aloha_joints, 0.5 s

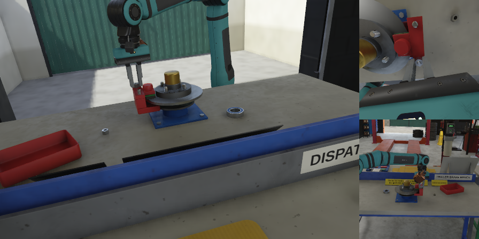R joints 64 1 98 0 81 120, 325 -547 124, 0 0 -100, -7 -100 0, 18. Camera 1168 -785 371, -82 38 -42, 45 89 -8
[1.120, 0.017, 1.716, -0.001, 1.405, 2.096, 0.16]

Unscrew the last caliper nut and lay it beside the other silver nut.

[1.121, 0.016, 1.716, 0.000, 1.407, 1.112, 0.00]
